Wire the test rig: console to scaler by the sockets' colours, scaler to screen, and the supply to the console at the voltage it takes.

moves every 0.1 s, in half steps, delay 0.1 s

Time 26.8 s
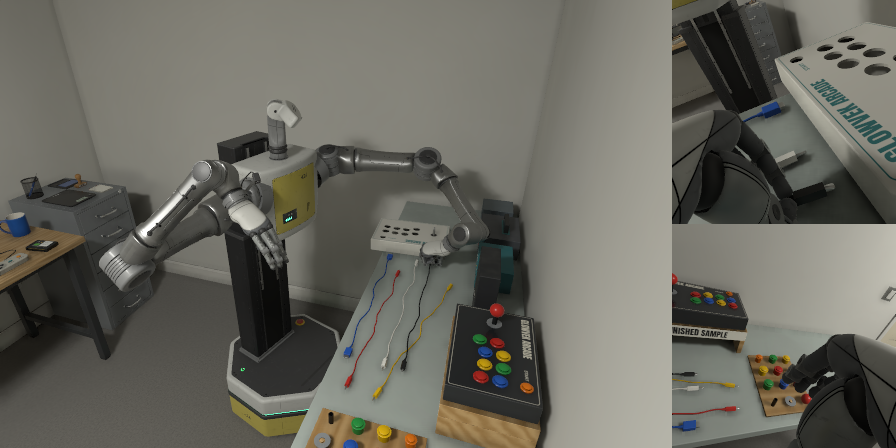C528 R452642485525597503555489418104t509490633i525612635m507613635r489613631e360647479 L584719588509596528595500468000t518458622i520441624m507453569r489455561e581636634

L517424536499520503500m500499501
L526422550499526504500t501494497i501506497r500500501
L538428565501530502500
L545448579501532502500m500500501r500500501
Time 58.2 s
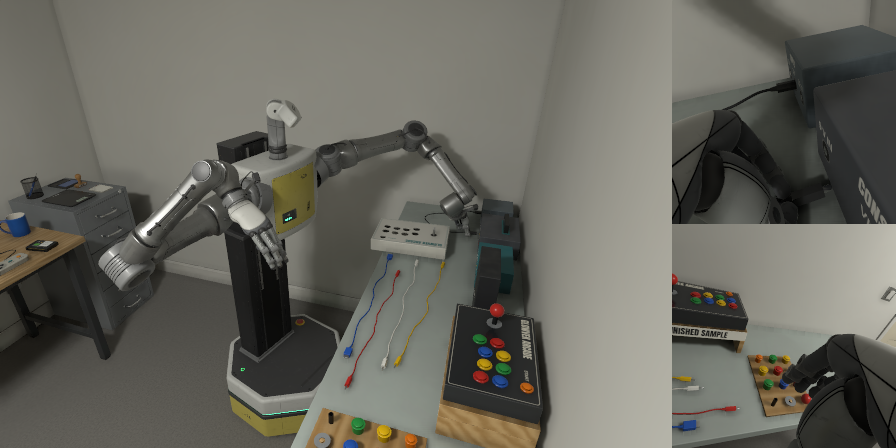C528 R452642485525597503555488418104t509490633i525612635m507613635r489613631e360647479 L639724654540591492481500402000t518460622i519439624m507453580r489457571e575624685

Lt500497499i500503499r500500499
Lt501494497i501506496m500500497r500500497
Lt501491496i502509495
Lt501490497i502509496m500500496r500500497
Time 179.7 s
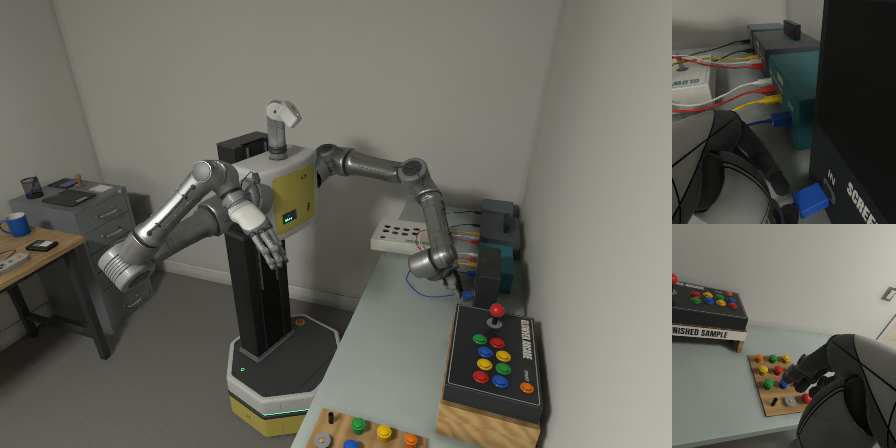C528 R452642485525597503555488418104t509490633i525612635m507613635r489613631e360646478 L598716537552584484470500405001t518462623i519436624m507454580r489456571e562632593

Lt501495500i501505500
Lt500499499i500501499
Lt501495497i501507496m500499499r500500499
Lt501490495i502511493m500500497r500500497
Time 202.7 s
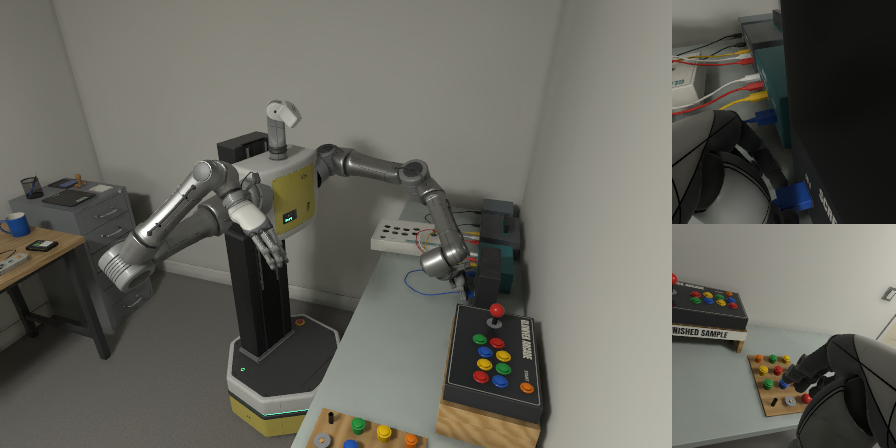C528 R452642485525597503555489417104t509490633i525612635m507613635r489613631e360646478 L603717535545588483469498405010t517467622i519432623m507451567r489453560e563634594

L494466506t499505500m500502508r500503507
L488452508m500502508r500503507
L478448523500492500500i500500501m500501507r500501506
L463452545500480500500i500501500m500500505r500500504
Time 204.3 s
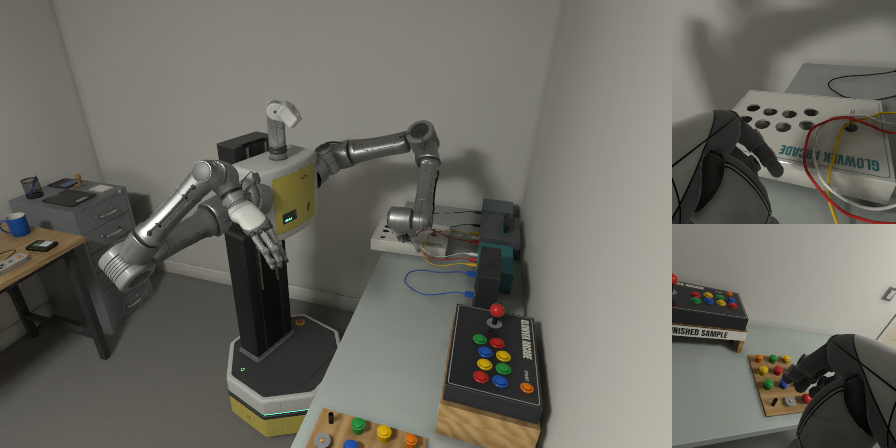C528 R452642485525597503555489418104t509490633i525612635m507613635r489613631e360646478 L565697591547587513530498405043t512490631i516409632m507453580r489457571e572607619

L439500592503470501500
L439502592503470501500
L441502591501472502500e512502551
L441504591501472502500e514512559
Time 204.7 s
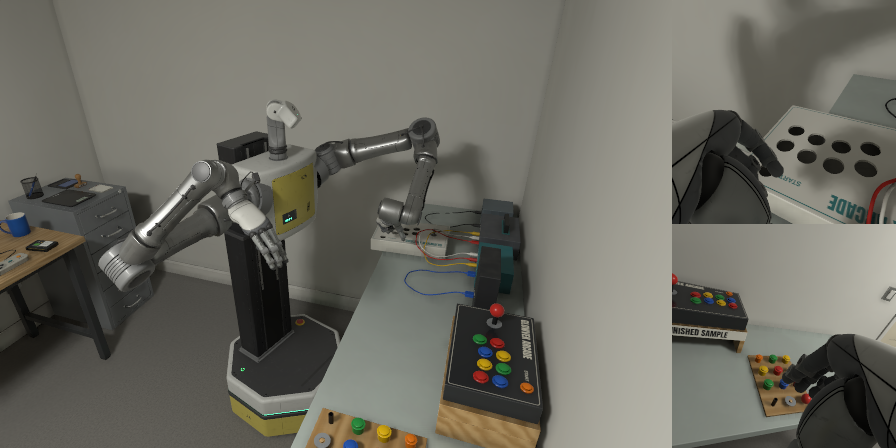C528 R452642485525597503555489418104t509490633i525612635m507613635r489613631e360647478 L552697610544587523548498413043t512490631i516409632m507453580r489457571e575607631

L439506592503472501500e518522562
L442508593503472503500e514520563
L443508590501472502500
L442508588501472502500
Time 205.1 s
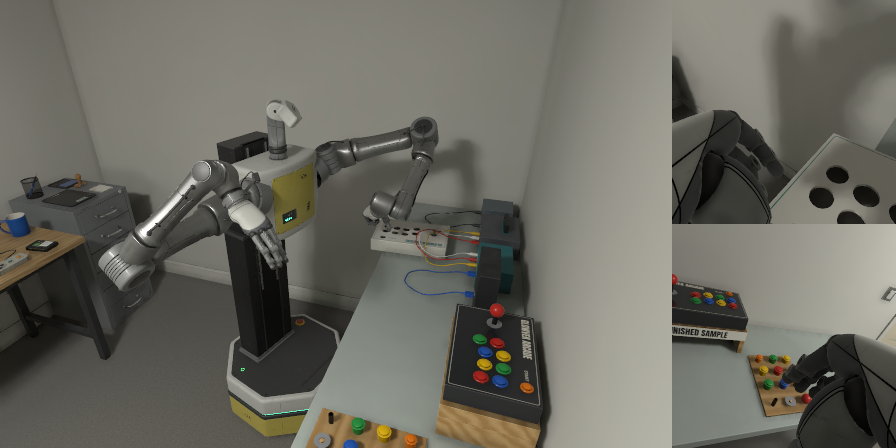C528 R452642485525597503555489418104t509490633i525612635m507613635r489613631e360647478 L539699630538587531565499424043t512490631i516409632m507453580r489457571e578610643

L443510586503470501500
L447512583503470501500
L452514574501472502500
L458514566501472502500e494516566
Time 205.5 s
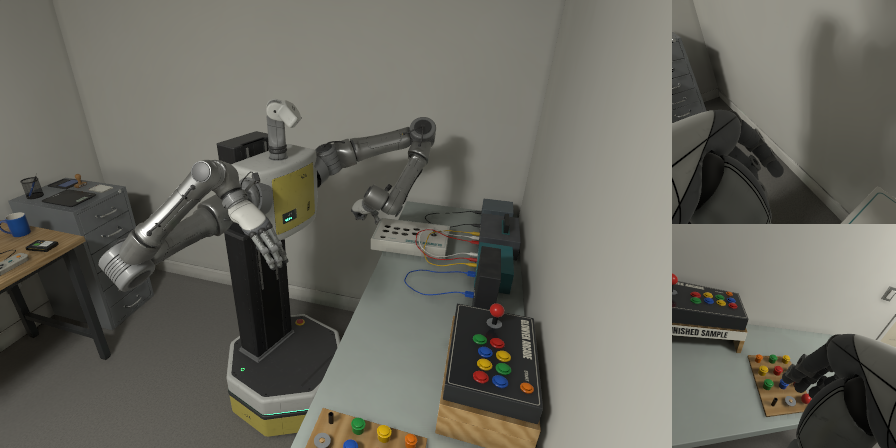C528 R452642485525597503555489418104t509490633i525612635m507613635r489613631e360647478 L527701648531587539579499439043t512490631i516409632m507453580r489457571e579614658

L466514553501476502500e494510555
L475514538501482502500
L485510524500490500500
L493504509500496500500
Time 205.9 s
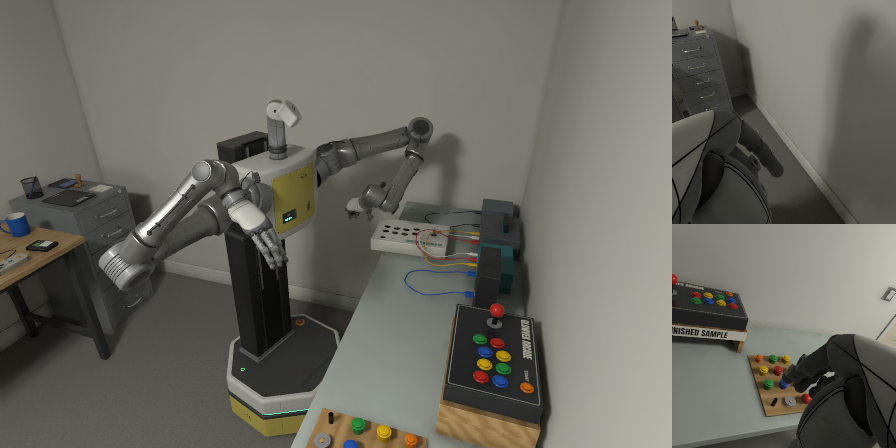C528 R452642485525597503555488418104t509490633i525612635m507613635r489613631e360647478 L520704658524587544588500452043t512490631i516409632m507453580r489457571e578616670

hold
hold
hold
L502512499
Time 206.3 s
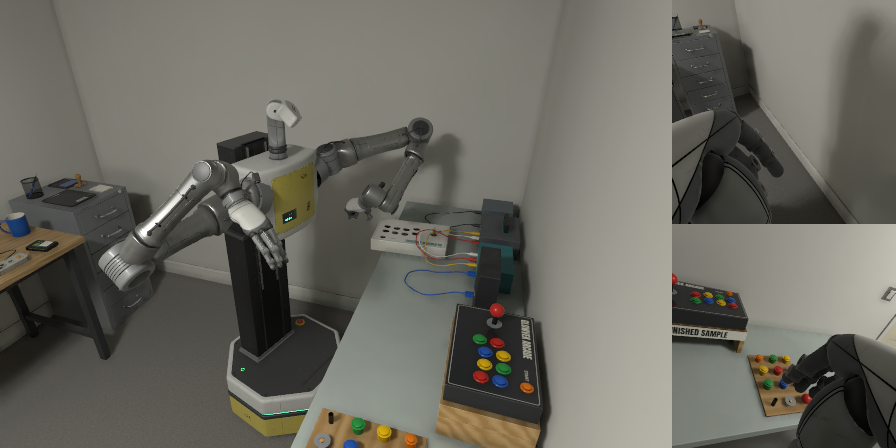C528 R452642485525597503555489418104t509490633i525612635m507613635r489613631e360647478 L520704658524587544588500452043t512490631i516409632m507453580r489457571e578617671

L503526497
L504536492500498500500
L501540491
L501536496
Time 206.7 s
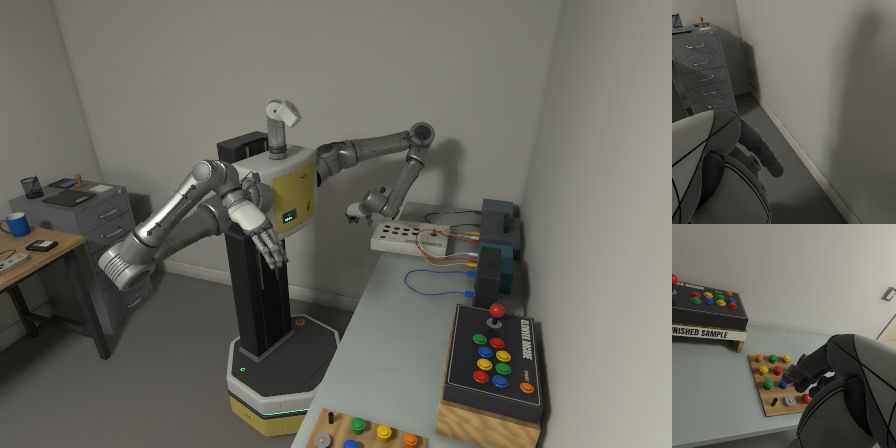C528 R452642485525597503555488418104t509490633i525612635m507613635r489613631e360646478 L521710657523587544588500453043t512490631i516409632m507453580r489457571e579621668

L501528497
L504522499
L508516499
L522508496
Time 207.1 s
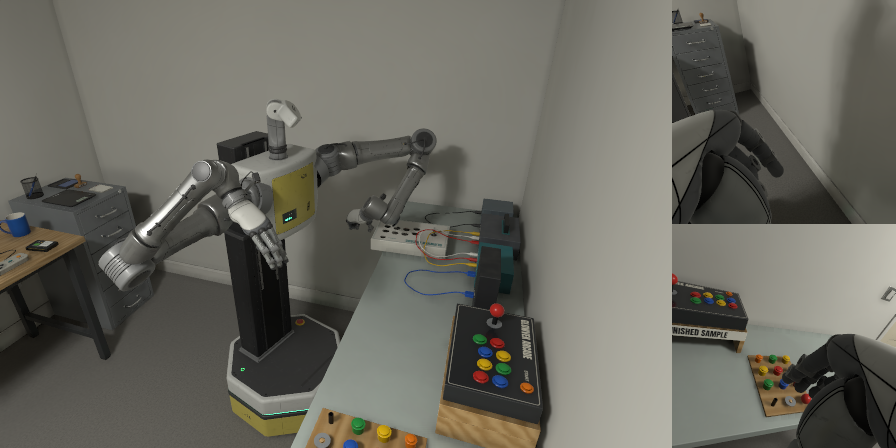C528 R452642485525597503555488418104t509490633i525612635m507613635r489613631e360647478 L521717656523587544588500453043t512490631i516409632m507453580r489457571e581626665

L534502494
L540500492
L544500493
L550502493t498513500e494482513
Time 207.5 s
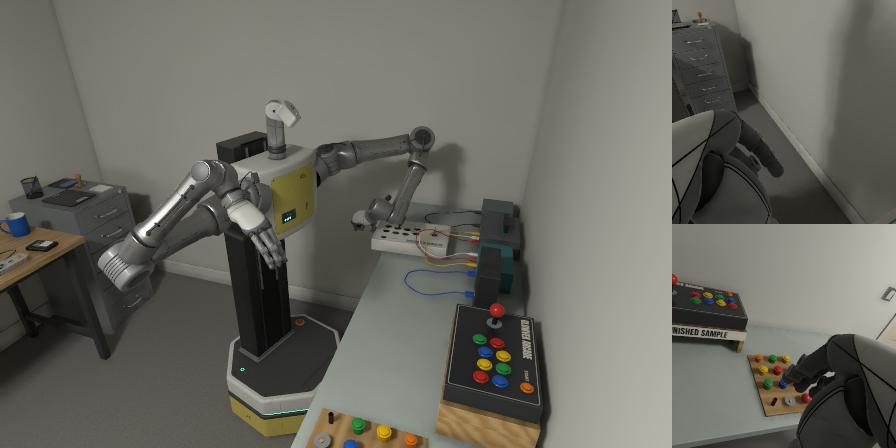C528 R452642485525597503555488418104t509490633i525612635m507613635r489613631e360647478 L527717654524587544588500453030t514477630i516409632m507453580r489457571e580625667

L552504492t497519500
L550504491500498500500t496524500
L542502492t496527500
L531504498500498500500t494535500
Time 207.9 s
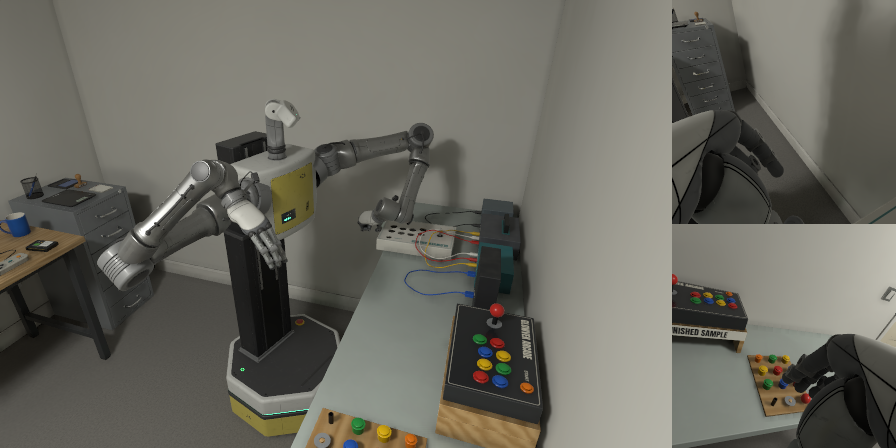C528 R452642485525597503555488418104t509490633i525612635m507613635r489613631e360646478 L534717653524587544588500452022t516469630i516409632m507453580r489457571e579622669

L520502502t493544499
L507498502t493545497
L497494503
L497494499t494536496
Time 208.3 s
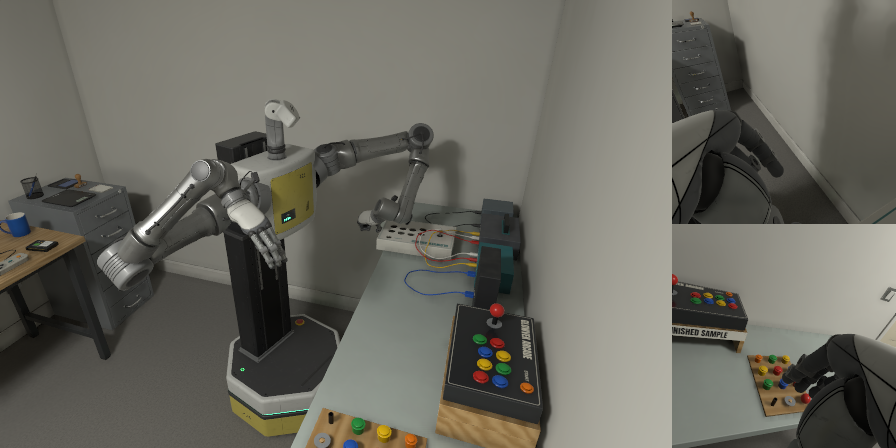C528 R452641485525597503555488418104t509490633i525612635m507613635r489613631e360646478 L533717654525586544587500450029t514476632i516409632m507453580r489457571e579622668

Lt496529496
Lt497522496
Lt497519496
hold
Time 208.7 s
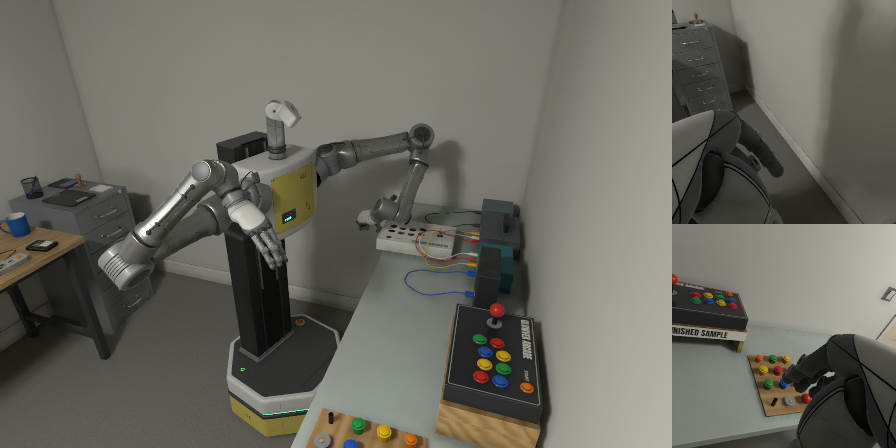C528 R452641485525597503555488418104t509490633i525612635m507613635r489613631e360646478 L532716654524587544587500451034t514481632i516409632m507453580r489457571e580622668

Lt497520497
L504498499499498498500t499510496i500503497
L492496503499500498500t500504492i500505495
L481496507501502496500t500503493i500505495
L475500509500506494500i500505495
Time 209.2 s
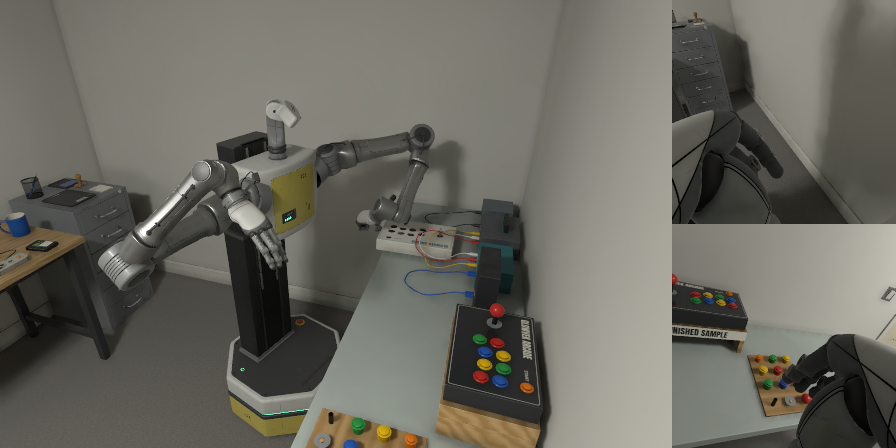C528 R452642485525597503555488417104t509490633i525612635m507613635r489613631e360646478 L531716654525586544587500451030t514479627i516412629m507453580r489457571e580622668

L477504508502510493500t500500499i500505496
L489510506505516490500i500505497
L499516503505520485500i500504499
L502518499505520485500t500498500i500504500e505522420
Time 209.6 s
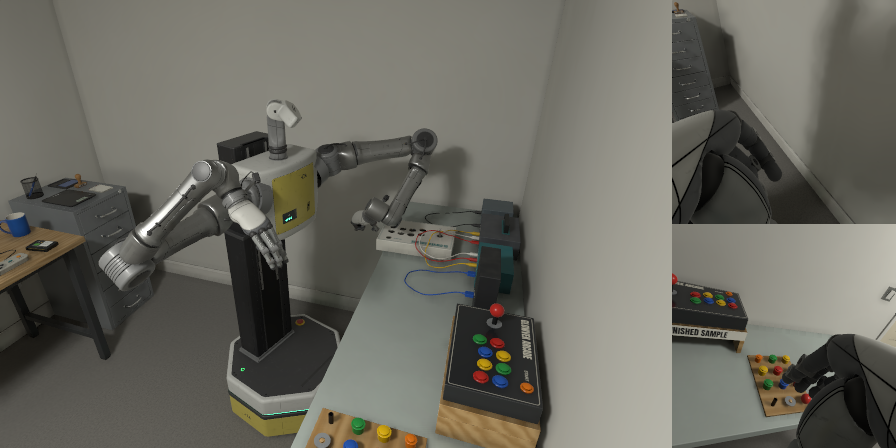C528 R452642485525597503555488417104t509490633i525612635m507613635r489613631e360647478 L528717655534584543583495444029t514481623i516418624m507453580r489457571e581626659

L502518499505520485500t501497499i501505500e501528419
L504518499505522485500t501497500i501505500
L504518501505522485500t501497500i501505500
L503518503505520485500t500496500i500505500
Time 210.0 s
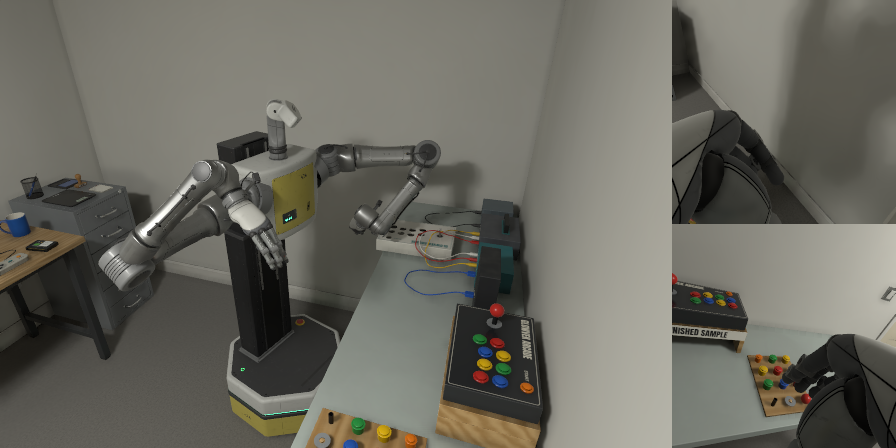C528 R452642485525597503555489417104t509490633i525612635m507613635r489613631e360646478 L529721654550577540572489431024t515478622i517424624m507453580r489457571e582632642

L503518501505520485500t501496500i500505500
L504518501505522485500t501495500i501505500
L504518501505522485500t501495500i501505500
L504518501505520485500t501495500i501505500
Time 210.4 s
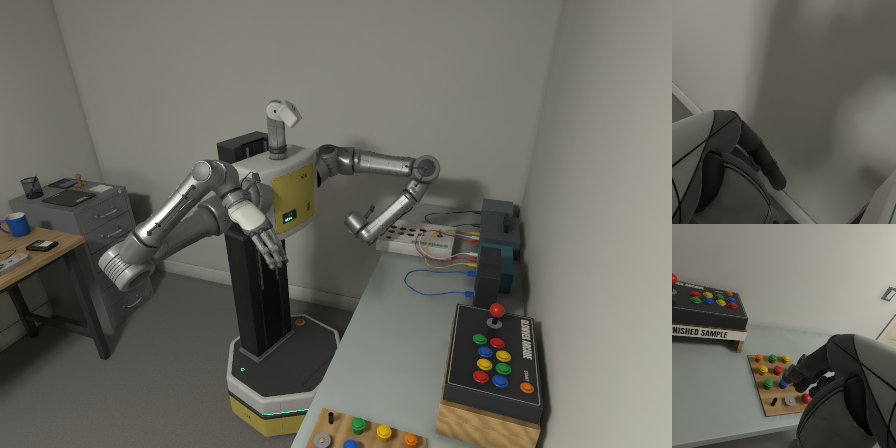C528 R452642485525597503555488417104t509490633i525612635m507613635r489613631e360646478 L531725654564569534558485420016t516474622i518430624m507453580r489457571e579642627

L505518502504520486500t501495500i500505500
L507516502504518488500t501495500i500505500
L507514502505514490500t501495500i500505500
L508512499504512492500t501495500i501505500
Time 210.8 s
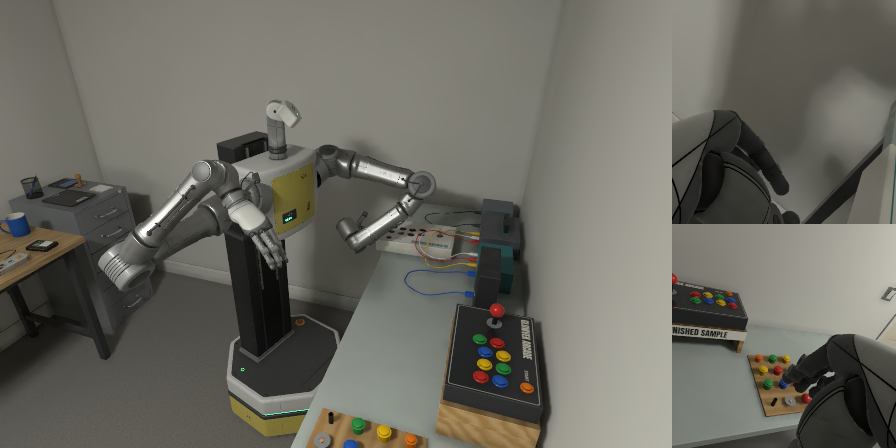C528 R452642485525597503555489417104t509490633i525612635m507613635r489613631e360646478 L533728654574561527545483413008t517468622i519435624m507453580r489457571e575652616

L508508499502510493500t501495500i501505500
L508506499501508496500t501495500i501505500
L506506500501506496500t501495500i500505500
Lt501495500
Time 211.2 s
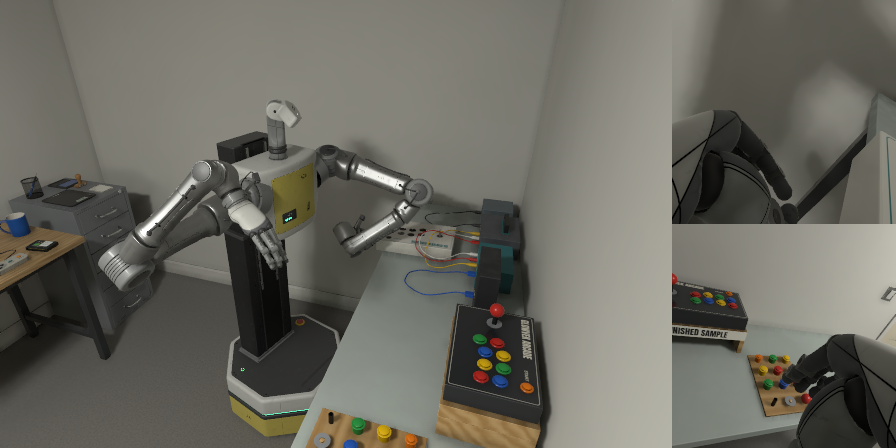C528 R452642485525597503555488418104t509490633i525612635m507613635r489613631e360646478 L535731653580556521536483408000t518461622i520442624m507453580r489457571e572657612

Lt501496500
Lt501495500
Lt500495498i501507496r500500499
L504498501t500497499i501504498m500500497r500500497
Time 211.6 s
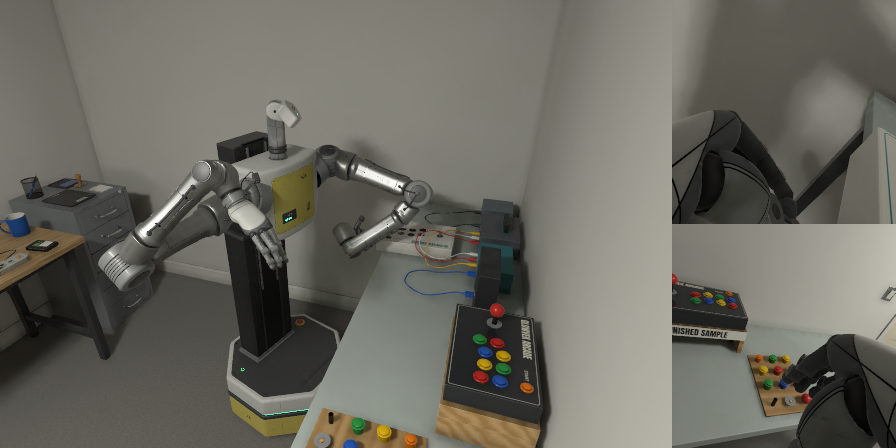C528 R452642485525597503555488418104t509490633i525612635m507613635r489613631e360646478 L536731653581555520535482408000t518457623i519444625m507453580r489457571e571657611

L512498498
L516500498m500500496r500500497
L518500498m500500497r500500497
L516498497m500500497r500499497
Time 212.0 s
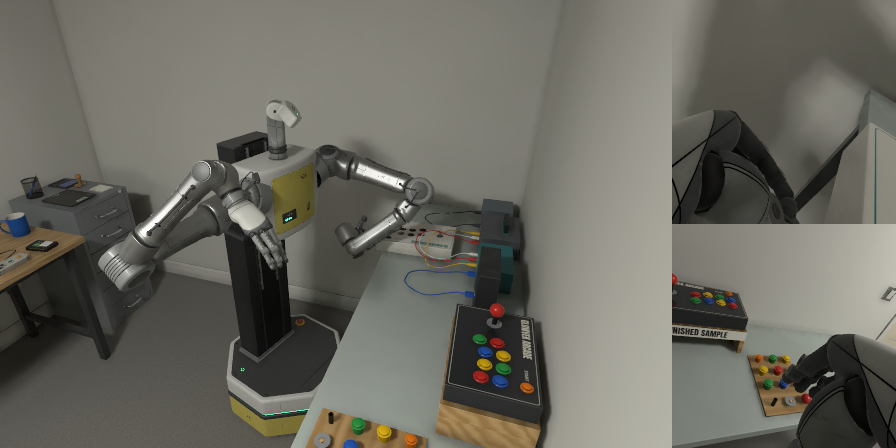C528 R452642485525597503555488418104t509490633i525612635m507613635r489613631e360646478 L538731652581555520535482408000t518457622i520444624m507453576r489456568e572655612

L512494498
L508490499
L504488501t500498499i500503498
L504490501
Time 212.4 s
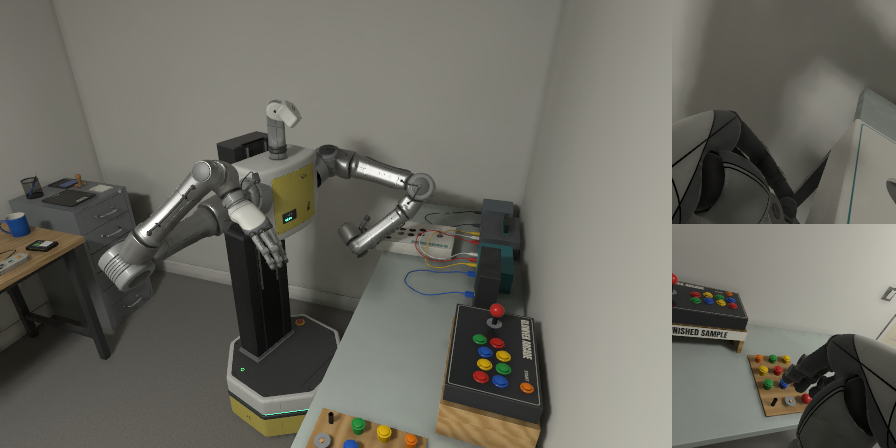C528 R452642485525597503555488418104t509490633i525612635m507613635r489613631e360646478 L541730651581555520535482408000t519456622i520444624m507453574r489456565e574651614

L510492499
L512494498i501503498
Lt500500499i501503498
Lt500501500i501503498
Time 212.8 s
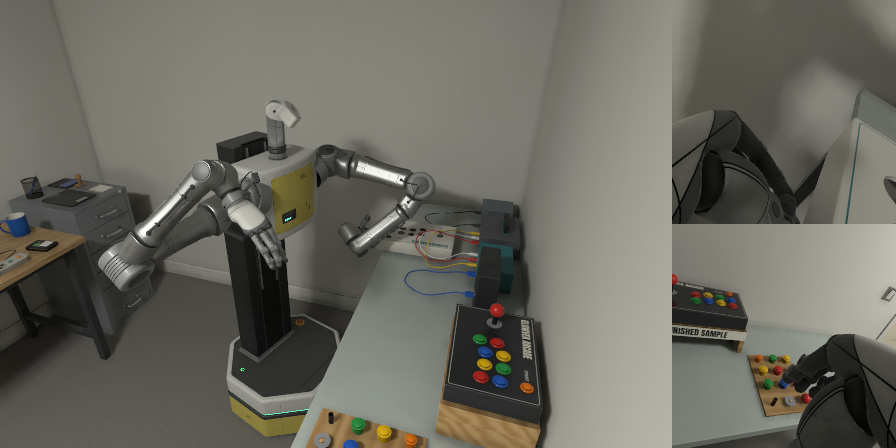C528 R452642485525597503555488418104t509490633i525612635m507613635r489613631e360646478 L541729651581555520534483407000t519454622i520443624m507453574r489455565e574650613

hold
Lt500501500
hold
Lt500501499i501502498
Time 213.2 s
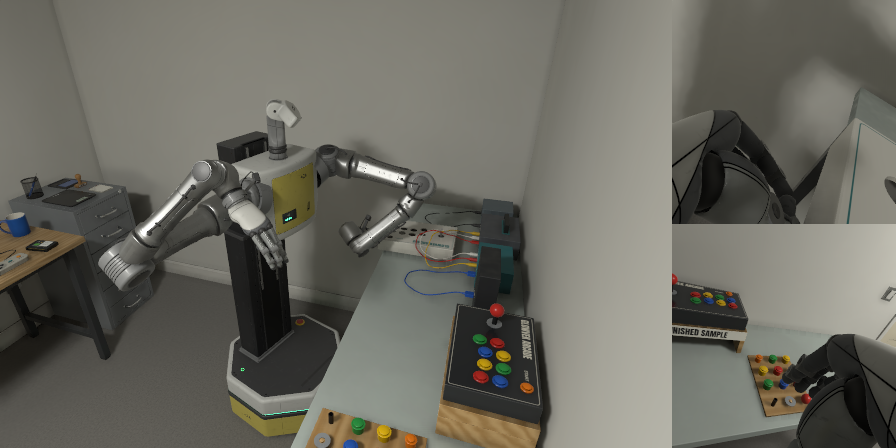C528 R452642485525597503555488417104t509490633i525612635m507613635r489613631e360646478 L542729650581555520534483408000t519455622i520443624m507453574r489455565e574650614

L504496501t500501500
L506496500t500501500
L512496498e503480501
L514496497
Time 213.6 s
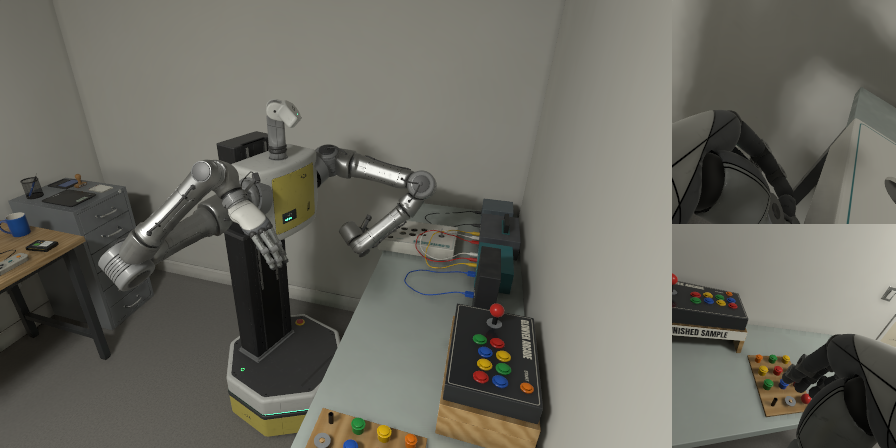C528 R452642485525597503555488418104t509490633i525612635m507613635r489613631e360646478 L543729650581555520534483408000t519455621i521443623m507453574r489455565e574649614

L516496497t500502500
L516496497e511482519
L516496498e512488528
L511500500e512496528
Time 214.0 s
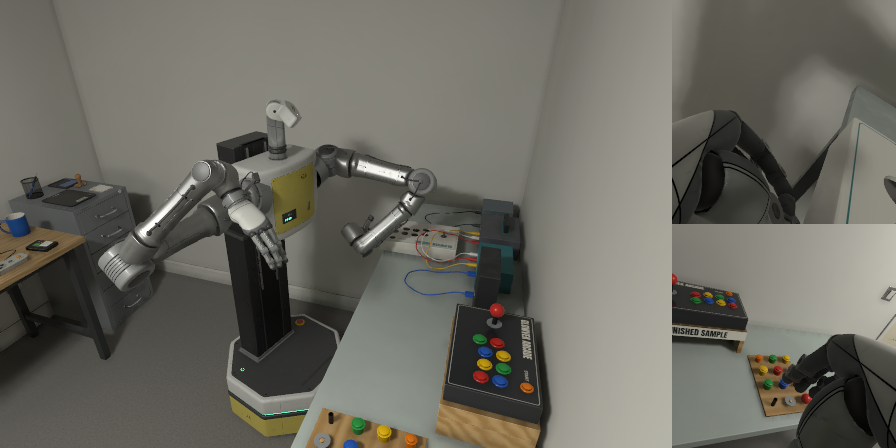C528 R452642485525597503555488418104t509490633i525612635m507613635r489613631e360646478 L544729649581555520534483408000t519455621i521442623m507453574r489455565e575647614

L501504502i500502499e511506524
L497508503e505510513
L491510505t500501500e501514504
L486508507t502492497i502510495
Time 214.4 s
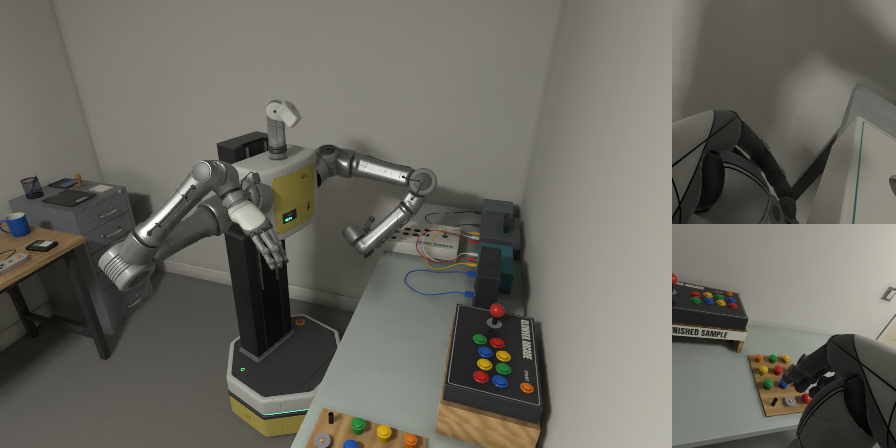C528 R452642485525597503555489417104t509490633i525612635m507613635r489613631e360647478 L545730649581555520535483408000t519457621i521443623m507453574r489455565e576649618

L484504508t504481491i504519487m500500499r500500499
L489500506t499505502i498495502m500500507r500501506
L495500504t499503502i497496502
hold
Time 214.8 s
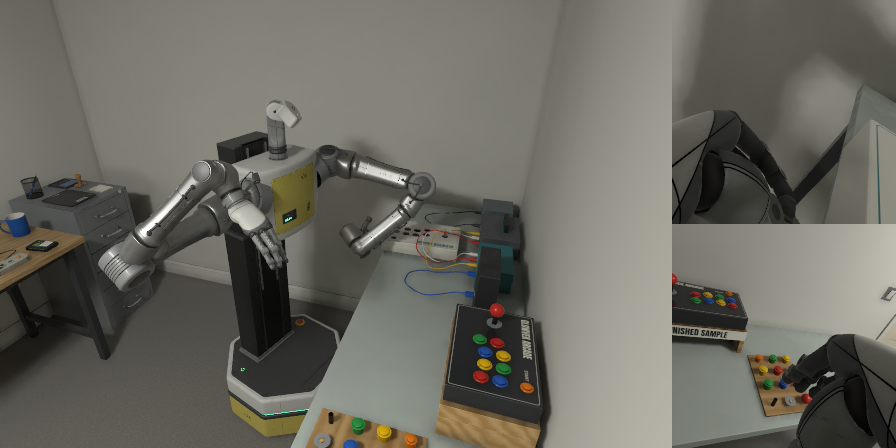C528 R452642485525597503555488417104t509490633i525612635m507613635r489613631e360647478 L543731650581555520535482408000t519457621i520444623m507453577r489456568e575652618

Lt500499501
L499498503t500498500
L493488505t500498499i500500499
L487478507t503488494i503511492m500500497r500500498
L480466509t505478488i505520485r500500497
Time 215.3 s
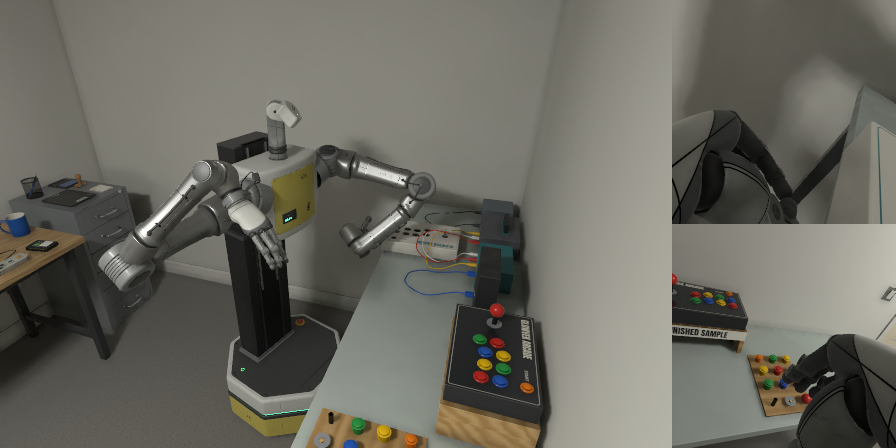C528 R452642485525597503555488418104t509490633i525612635m507613635r489613631e360646478 L542730651581555520535482408000t518457622i520441624m507453581r489456571e575652618

L476456511t505478488i504520485m500500496r500500497
L480450509t503485493i501514491m500500497r500500497
L484444508t502491496i502508495m500500497r500500497
L489438506t500497499i501502498m500500497r500500497
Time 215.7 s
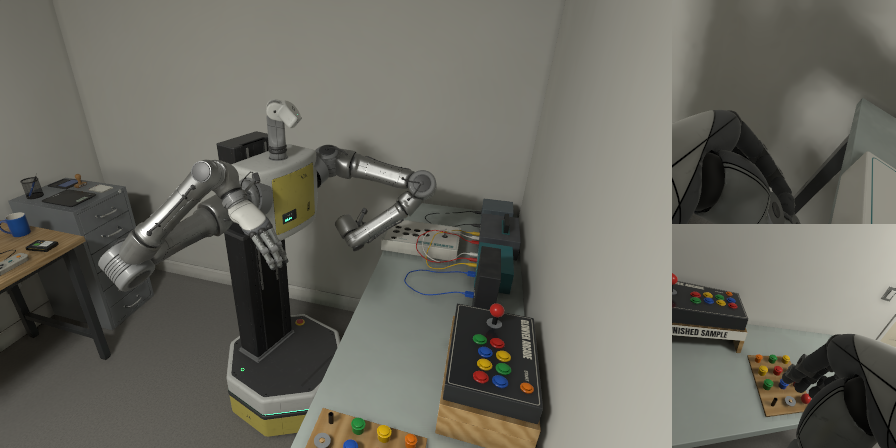C528 R452642485525597503555488418104t509490633i525612635m507613635r489613631e360646478 L538721652581555520535482408000t519454620i520444621m507453576r489456568e575650616

L494436502500500500500t500501500i501498500r500500497e499440485
L492446503501500502500t498511507i498490507r500500499e447388392
L492466503t493532515i495463516m500500504r500500504e385360314
L498480501501498497500t491551512i496446511m500500506r500500506e373390339
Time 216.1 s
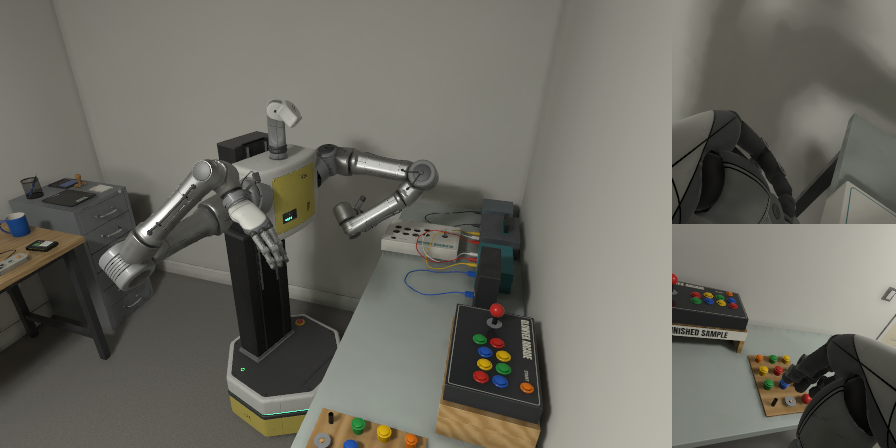C528 R453641485525597503555488418104t509490633i525612635m507613635r489613631e360646478 L536709653581556519534482408000t519457621i521440623m507453573r489456564e571635606

L503490501t492546504i498458503m499500506r500500506e430440427
Lt496528498i500478496
Li500494498m500500501
hold
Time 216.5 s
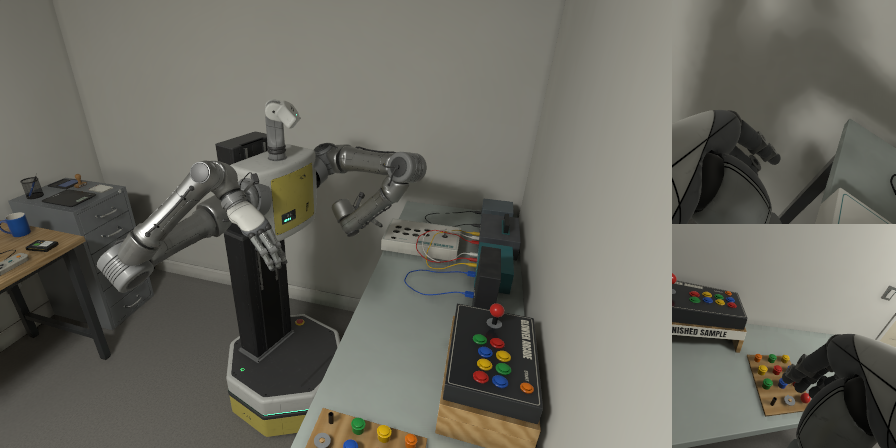C528 R452642484525597503555489417104t509490633i525612635m507613635r489613631e360646478 L535706652581555520534482408072t509508633i517388634m506453580r489457571e554621585

hold
Li500501500
hold
L499502504
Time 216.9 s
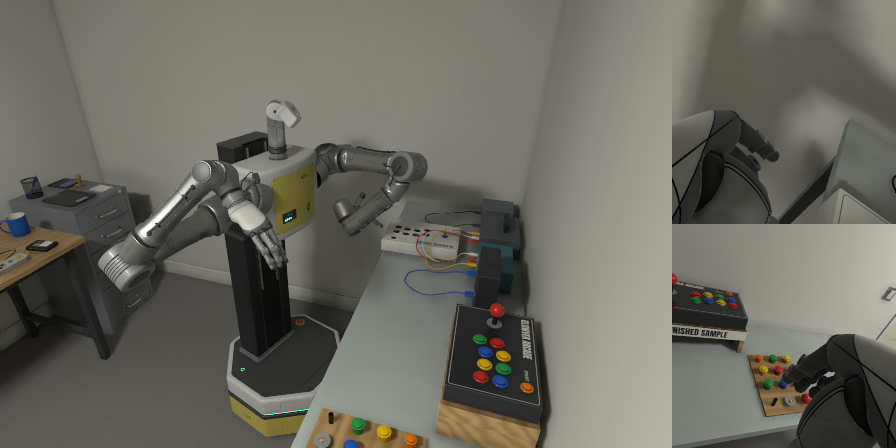C528 R452642484525597503555489417104t509490633i525612635m507613635r489613631e360646478 L535706653581555520535483408075t509511633i517386633m507453580r489457571e554621585

hold
hold
Lt500499500i500501501
hold
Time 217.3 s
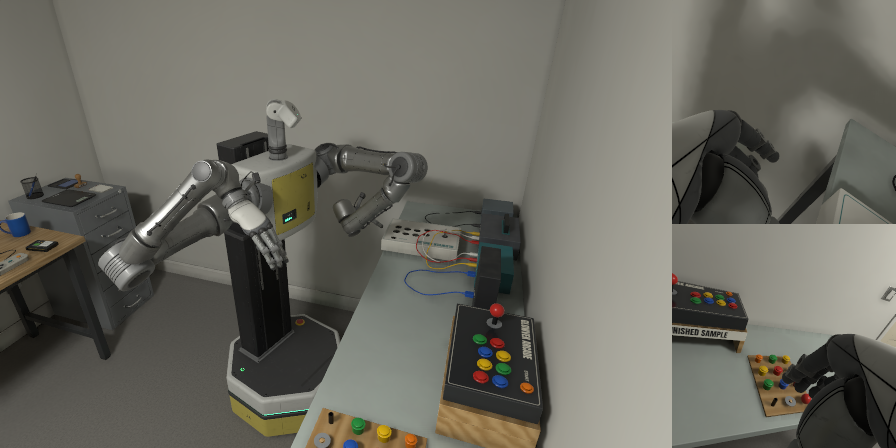C528 R452642485525597503555488418104t509490633i525612635m507613635r489613631e360646478 L535706653581555520535483408075t509511633i517387633m507453580r489457571e554621585

hold
hold
hold
R499494503 L499496503
R499482503e500486500 L499486503e499484498
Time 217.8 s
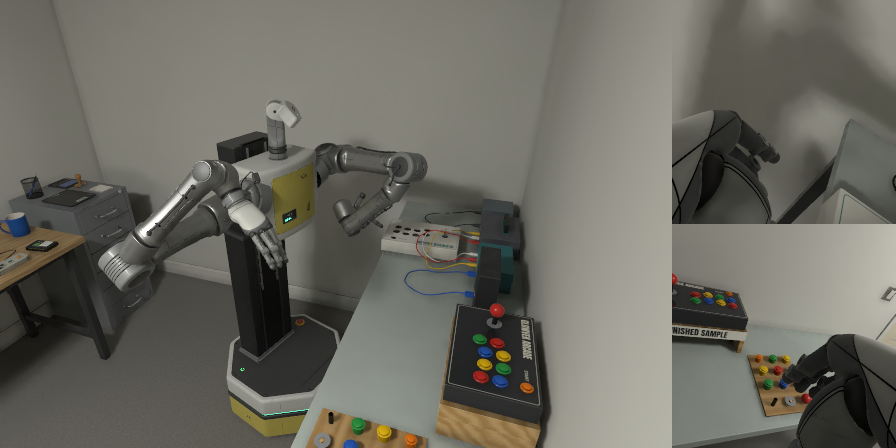C528 R452642485525597503555488418104t509490633i525612635m507613635r489613631e360646478 L535706653581555520535483408073t509510633i517388634m507453580r489457571e554621585

R499468504e500470500 L499472503e499470498
R499458504e500460500 L499460503e500458500
R499450504e500452500 L499450504e501446504
R499442503e502446499 L501444504e500438506
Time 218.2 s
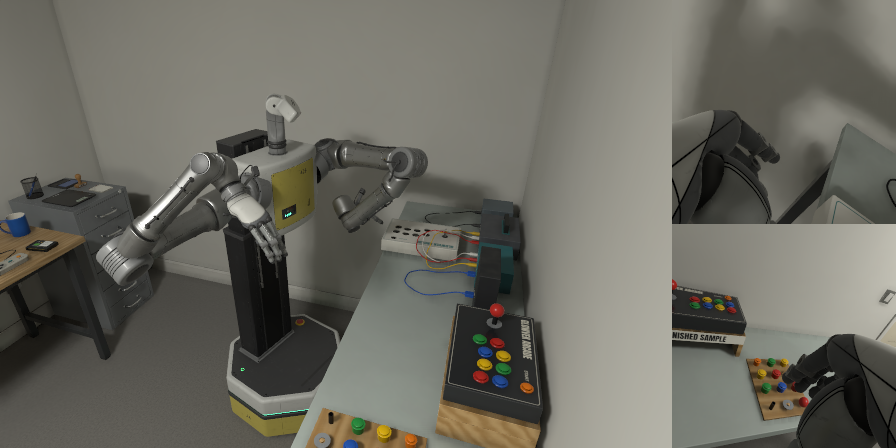C528 R452637485525597503555488417104t509490633i525612635m507613635r489613631e360640478 L535702653581555520535483408073t509510633i517388634m507453580r489457571e554615585

R499452503e500454500 L501454502e501450502
R499456504e500460500 L499458503e500456500
R501456504e500460500 L499458503e500458500
R501454502e500458500 L501456502e500454500
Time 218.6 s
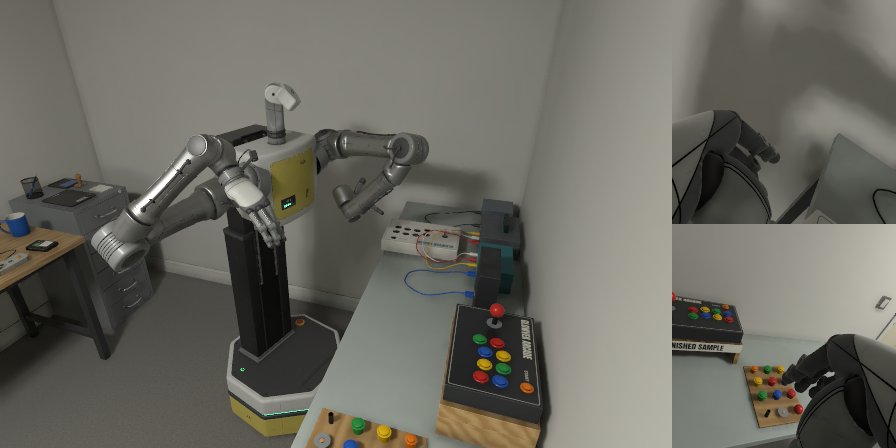C528 R452625485525597503555488418104t509490633i525612635m507613635r489613631e360630478 L535689653581555520535483408073t509510633i517388634m507453580r489457571e554604585

R499454503e500456500 L501456502e500454500
R499454504e500456500 L499454503e501452502
R499454504e500456500 L499456504e500454500
R499454504e500458500 L499458504e500456500
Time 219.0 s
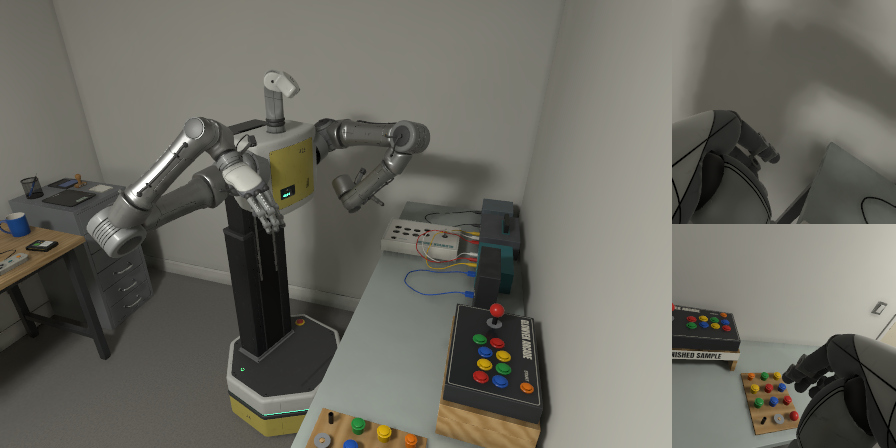C528 R452615484525597503555489417104t509490633i525612635m507613635r489613631e360620478 L535680653581555520535483408073t509510633i517388634m507453580r489457571e554594585

R499460504e500462500 L499462503e500462500
R499472503e498474501 L499472503e501472497
R499484503 L499486503
hold
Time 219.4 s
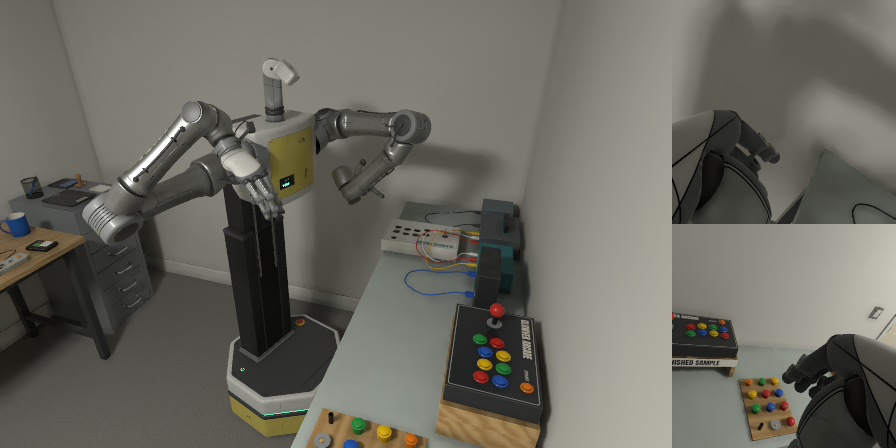C528 R452607485525597503555489417104t509490633i525612635m507613635r489613631e360612478 L535672653581555520535483408073t509510633i517388634m507453580r489457571e554587585

hold
hold
hold
hold
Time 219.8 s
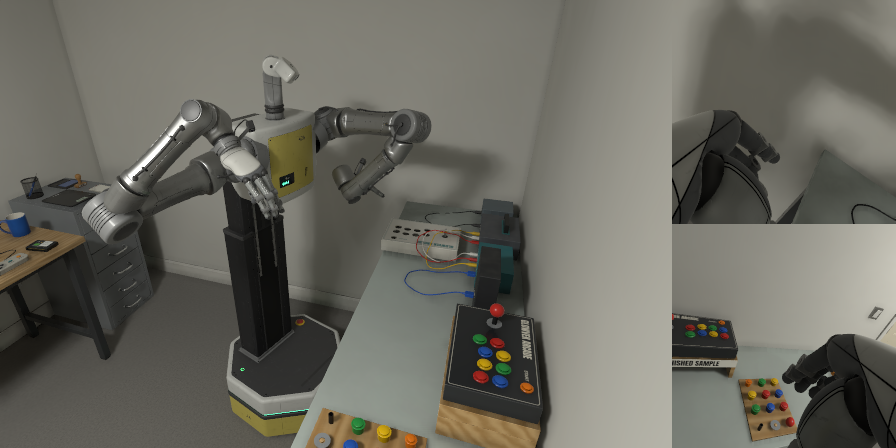C528 R452607484525597503555489417104t509490633i525612635m507613635r489613631e360611478 L535671653581555520535483408073t509510633i517388634m507453580r489457571e554586585

hold
hold
hold
hold
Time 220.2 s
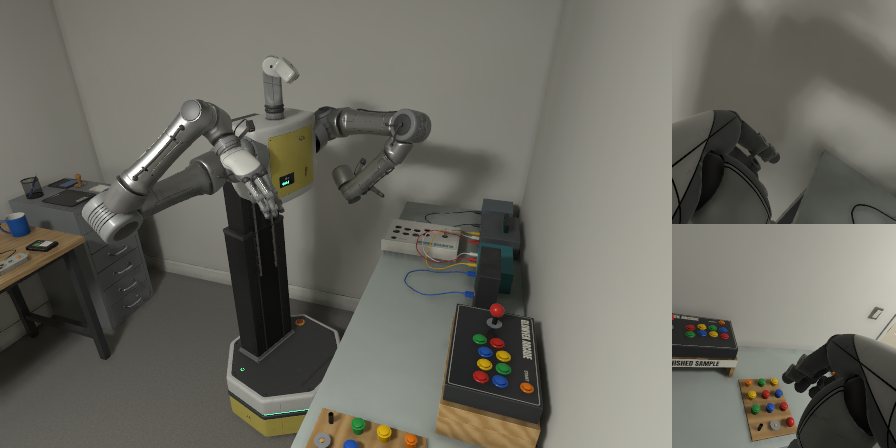C528 R452607484525597503555488418104t509490633i525612635m507613635r489613631e360611478 L535671653581555520535483408073t509510633i517388634m507453580r489457571e554586585

R499498504
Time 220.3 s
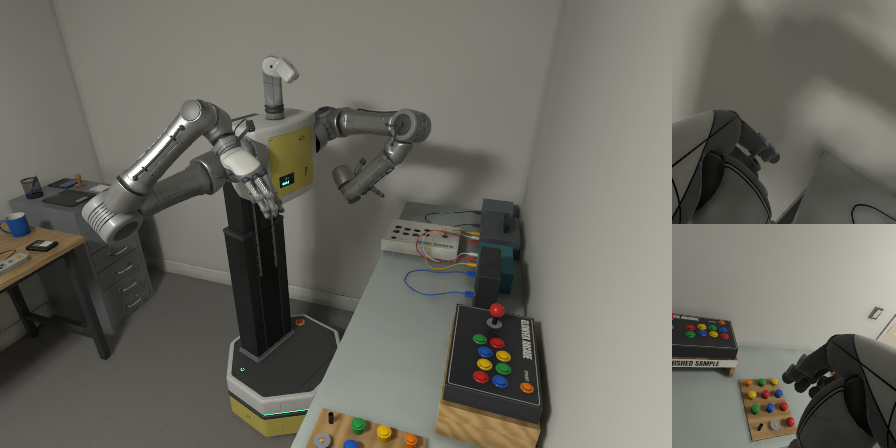C528 R452607484525597503555488418104t509490633i525612635m507613635r489613631e360611478 L535671653581555520535483408073t509510633i517388634m507453580r489457571e554586585

done
